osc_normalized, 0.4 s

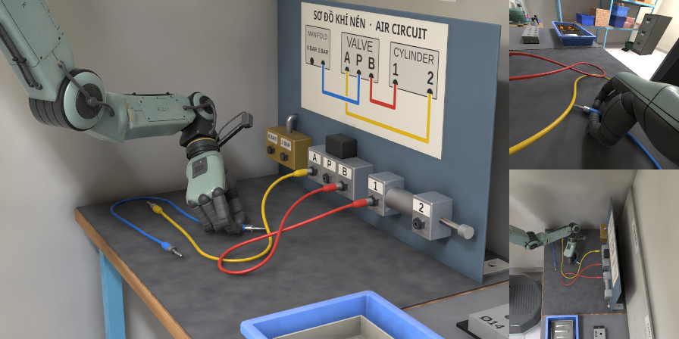R 556 81 0, 35 -31 -89, -67 -75 0, 0, tips 22 42 128, 25 69 130, 8 52 79, -13 49 72. Base. Camera -61 -1203 556, 43 85 -29, 89 -46 -2

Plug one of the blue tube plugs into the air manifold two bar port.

[-0.081, 0.160, 0.152, 0.079, -0.088, 0.275, 1.00, -0.002, 0.015, -0.008, -0.001, -0.014, -0.007, 0.000, 0.015, -0.013, 0.000, 0.005, -0.018, 0.000, 0.000, 0.000]
